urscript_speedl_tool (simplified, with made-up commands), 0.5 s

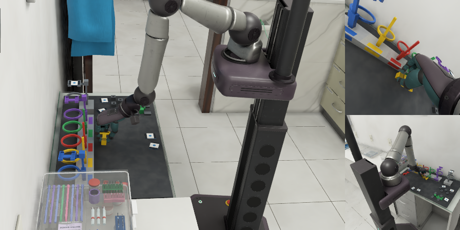R -165 958 1310, -13 99 6, -99 -13 -9, 5, tips 15 32 124, 16 60 126, 7 45 64, -10 42 57, -22 41 51. Base. Camera 1812, 5 54 84, 100 -9 0

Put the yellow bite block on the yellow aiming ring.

speedl(in_tool([0.031, 0.003, -0.106, -0.04, 0.10, -0.66]), a=5)
rq_move(255)
set_thumb([0.000, 0.000, 0.000])
set_index([0.000, 0.000, 0.000])
set_middle([0.000, 0.000, 0.000])
set_ring([-0.002, 0.002, -0.001])
set_little([0.000, 0.000, 0.000])
set_base([0.000, 0.000, 0.000])
